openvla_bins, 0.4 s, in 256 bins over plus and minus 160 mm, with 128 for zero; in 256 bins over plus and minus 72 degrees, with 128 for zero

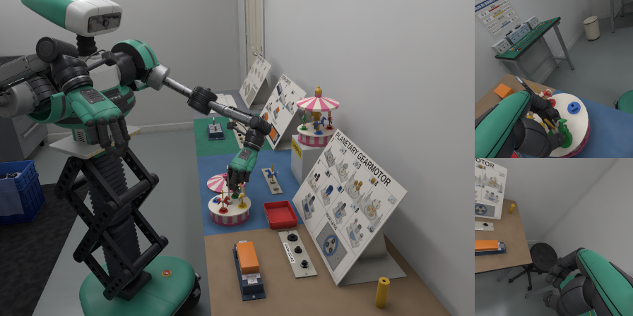R -257 -14 762, 3 90 43, 79 24 -56, 13, tips 15 33 124, 24 61 126, 6 61 125, -10 40 66, -21 39 60. L -10 93 1255, -14 87 46, 45 -36 82, 10, tips 16 -35 125, 24 -60 125, 7 -59 125, -10 -43 56, -22 -42 51. Base. Camera 1512, -4 -90 -43

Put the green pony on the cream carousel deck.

128 128 128 128 128 128 33 128 128 128 128 128 128 128 128 128 128 128 128 128 128 128 128 128 128 128 128 128 46 128 133 129 128 124 129 128 123 129 128 128 128 128 128 128 128 128 128
